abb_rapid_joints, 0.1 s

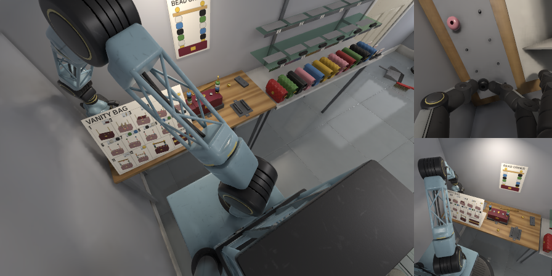R joints -29 42 1 93 -7 42 -120, 715 349 71, 9 -3 -100, -90 42 -9, 17, tips 0 -21 175, 30 106 171, 0 19 178, -30 107 171. Torso joints 464. Camera -1 171 799, 44 -25 -86, -49 -87 0
MoveAbsJ [-28.8,42.4,1.1,92.7,-7.1,41.7,-120.1], vmax, fine, tool0;
g_MoveTo 16.6;
Set_thumb [0.0,-20.5,175.2];
Set_index [30.3,106.1,170.9];
Set_middle [0.0,19.4,177.7];
Set_ring [-30.3,107.1,170.8];
Set_torso [463.9];

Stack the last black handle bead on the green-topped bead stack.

MoveAbsJ [-28.5,38.5,-1.3,95.4,-4.3,42.3,-117.6], vmax, fine, tool0;
g_MoveTo 1.9;
Set_thumb [0.0,-7.4,170.2];
Set_index [30.3,100.1,174.0];
Set_middle [0.0,-2.2,169.1];
Set_ring [-30.3,104.6,171.6];
